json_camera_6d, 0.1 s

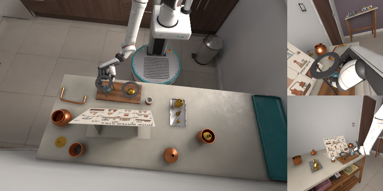R -257 -73 934, -9 97 24, -100 -10 0, 11, tips 21 43 176, 22 90 178, 9 62 103, -14 57 93, -30 56 83. Base. Camera 940, 5 -36 -93
{"arm": {"position": [-0.257, -0.073, 0.934], "rotation": [-0.028, 0.242, -0.970, -0.995, -0.097, 0.004], "gripper": 0.011, "thumb": [0.021, 0.043, 0.176], "index": [0.022, 0.090, 0.178], "middle": [0.009, 0.062, 0.103], "ring": [-0.014, 0.057, 0.093], "little": [-0.030, 0.056, 0.083]}, "base": [0.000, 0.000, 0.000]}

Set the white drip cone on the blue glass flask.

{"arm": {"position": [-0.256, -0.084, 0.939], "rotation": [-0.028, 0.242, -0.970, -0.995, -0.097, 0.004], "gripper": 0.011, "thumb": [0.021, 0.043, 0.177], "index": [0.022, 0.090, 0.178], "middle": [0.009, 0.062, 0.105], "ring": [-0.014, 0.057, 0.093], "little": [-0.030, 0.056, 0.084]}, "base": [0.000, 0.000, 0.000]}
